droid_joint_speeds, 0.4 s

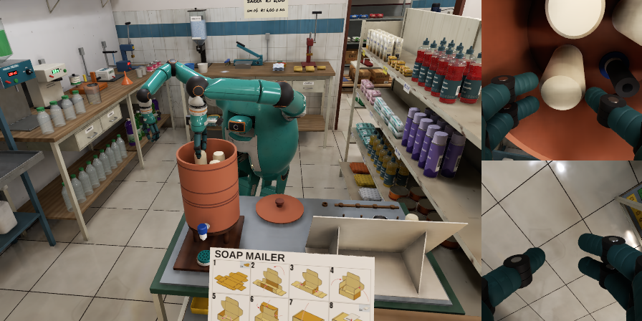R joints 77 116 -79 119 104 -73 -69, 308 -474 980, 0 0 -100, 2 100 0, 28, tips 0 -23 145, 12 22 146, -12 22 147. L joints 119 48 -87 62 -60 97 75, 546 136 1168, -3 -11 -99, 82 57 -9, 39, tips 0 29 146, 12 -28 147, -12 -27 147. Torso joints 479. Base. Camera 1266 884 1666, -70 -54 -47, -60 80 -4

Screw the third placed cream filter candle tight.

[0.00, 0.00, 0.00, 0.00, 0.00, 0.00, 0.00, 0.78, 0.000, 0.000, 0.000, 0.000, 0.000, 0.000, 0.000, 0.000, 0.000, 0.14, 0.00, -0.31, 0.00, 0.22, -0.13, 1.89, 0.69, 0.000, 0.000, 0.000, 0.000, 0.000, 0.000, 0.000, 0.000, 0.000, 0.000, 0.000, 0.000, 0.000]
